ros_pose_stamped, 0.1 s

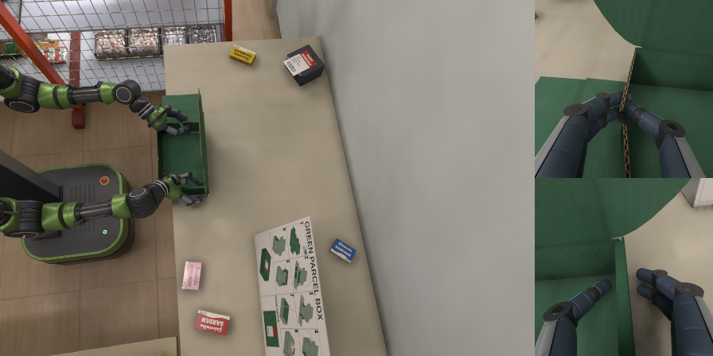R 663 -150 832, 74 -3 -67, -4 -100 1, 32, tips 0 -25 146, 12 24 146, -12 24 147. L 636 108 842, 78 -2 -63, -2 -100 0, 0, tips 0 6 145, 12 -7 146, -12 -10 146. Base. Camera 749 -535 2103, 12 30 -95, 99 -14 8
right_pose: {position: {x: 0.6629, y: -0.1502, z: 0.8323}, orientation: {x: 0.915, y: -0.016, z: 0.404, w: 0.010}}
right_gripper: {position: 0.0324}
right_thumb: {thumb_x: 0.0000, thumb_y: -0.0254, thumb_z: 0.1455}
right_index: {index_x: 0.0115, index_y: 0.0242, index_z: 0.1464}
right_middle: {middle_x: -0.0115, middle_y: 0.0240, middle_z: 0.1465}
left_pose: {position: {x: 0.6356, y: 0.1081, z: 0.8420}, orientation: {x: 0.902, y: -0.009, z: 0.432, w: 0.006}}
left_gripper: {position: 0.0000}
left_thumb: {thumb_x: 0.0000, thumb_y: 0.0059, thumb_z: 0.1448}
left_index: {index_x: 0.0115, index_y: -0.0072, index_z: 0.1461}
left_middle: {middle_x: -0.0115, middle_y: -0.0097, middle_z: 0.1460}
base: {forward: 0.0000, left: 0.0000, turn_left: 0.000}

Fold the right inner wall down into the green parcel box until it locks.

right_pose: {position: {x: 0.6636, y: -0.1500, z: 0.8298}, orientation: {x: 0.906, y: -0.015, z: 0.424, w: 0.008}}
right_gripper: {position: 0.0326}
right_thumb: {thumb_x: 0.0000, thumb_y: -0.0257, thumb_z: 0.1456}
right_index: {index_x: 0.0115, index_y: 0.0245, index_z: 0.1465}
right_middle: {middle_x: -0.0115, middle_y: 0.0241, middle_z: 0.1467}
left_pose: {position: {x: 0.6352, y: 0.1081, z: 0.8419}, orientation: {x: 0.902, y: -0.009, z: 0.432, w: 0.006}}
left_thumb: {thumb_x: 0.0000, thumb_y: -0.0104, thumb_z: 0.1366}
left_index: {index_x: 0.0115, index_y: 0.0100, index_z: 0.1374}
left_middle: {middle_x: -0.0115, middle_y: 0.0060, middle_z: 0.1383}
base: {forward: 0.0001, left: 0.0000, turn_left: 0.000}
